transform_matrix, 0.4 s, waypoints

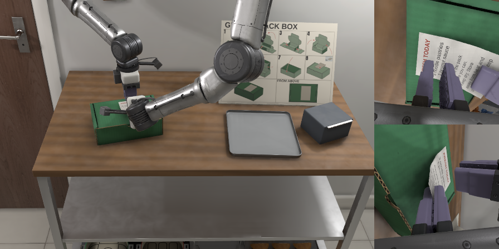R 4 109 100, 76 41 -50, 44 24 87, 0. L 64 141 114, 0 0 -100, -88 -47 0, 12. Base. Camera -1063 -277 903, 78 15 -61, 21 -98 2
right matrix: -0.476 0.438 0.763 0.004 0.880 0.236 0.413 0.109 0.001 0.867 -0.497 0.100; gripper: 0.000
left matrix: 0.474 -0.880 -0.001 0.064 -0.880 -0.474 -0.002 0.141 0.001 0.001 -1.000 0.114; gripper: 0.012
base: 0.000 0.000 0.000

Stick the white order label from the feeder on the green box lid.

right matrix: -0.476 0.440 0.761 0.002 0.880 0.236 0.413 0.107 0.002 0.866 -0.500 0.091
left matrix: 0.474 -0.880 -0.001 0.059 -0.880 -0.474 -0.002 0.139 0.002 0.002 -1.000 0.086
